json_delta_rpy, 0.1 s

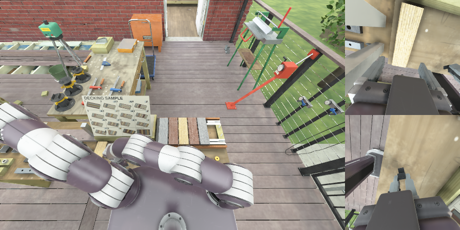R 213 299 60, 0 1 -100, 87 49 0, 19. L 227 511 120, 0 0 -100, 3 -100 0, 94. Base. Head 0 55. Camera 10 3 879, 58 0 -82, 0 -100 0

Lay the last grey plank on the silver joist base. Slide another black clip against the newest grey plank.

{"right": {"position": {"x": 4.2, "y": -16.8, "z": 8.5}, "rotation": {"roll": 0.0, "pitch": 0.0, "yaw": -0.5}, "grip": 0.00}}
